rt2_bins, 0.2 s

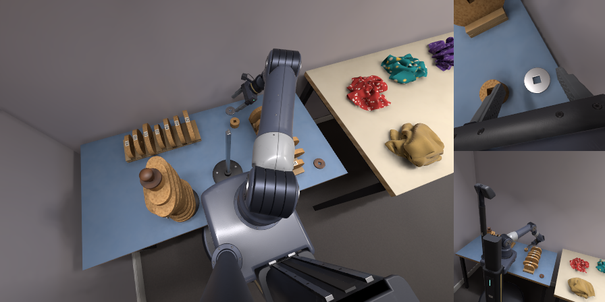R 607 -130 76, 11 70 -71, 99 -16 -1, 84. Base. Camera -1 132 876, 40 -14 -91, -33 -94 0

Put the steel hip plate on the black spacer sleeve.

0 132 129 114 133 127 116 61 128 128 128
